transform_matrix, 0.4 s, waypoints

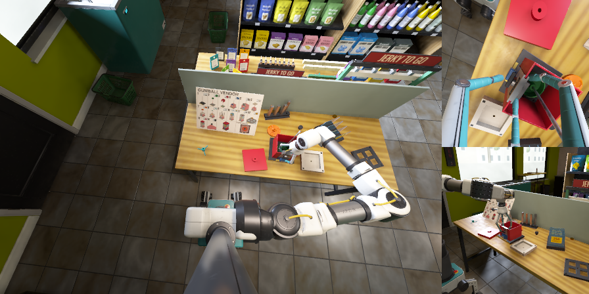R 408 -416 109, 6 -2 -100, 99 -12 6, 63, tips 0 -37 199, 33 19 199, -33 19 199. Base. Camera 56 -10 1126, 36 2 -93, 3 -100 -1
matrix: 0.125 0.990 0.061 0.408 0.992 -0.124 -0.015 -0.416 -0.008 0.062 -0.998 0.109; gripper: 0.063; thumb: 0.000 -0.037 0.199; index: 0.033 0.019 0.199; middle: -0.033 0.019 0.199
base: 0.000 0.000 0.000

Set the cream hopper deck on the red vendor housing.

matrix: 0.125 0.990 0.061 0.408 0.992 -0.124 -0.015 -0.416 -0.008 0.062 -0.998 0.144; gripper: 0.062; thumb: 0.000 -0.038 0.199; index: 0.033 0.020 0.199
